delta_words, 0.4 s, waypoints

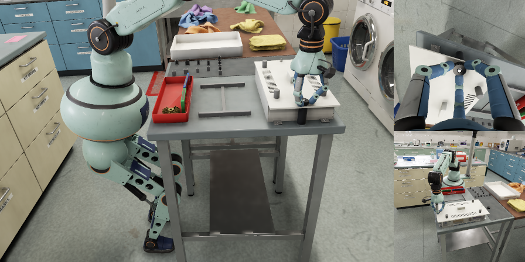R 281 438 818, 0 100 0, -97 0 23, 24, tips 0 -20 146, 18 9 147, -17 10 147. Base. Camera 513, -4 54 84, 100 7 0

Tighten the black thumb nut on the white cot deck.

R ccw 32 open 11t500495500i504504500m496503500 B500500500
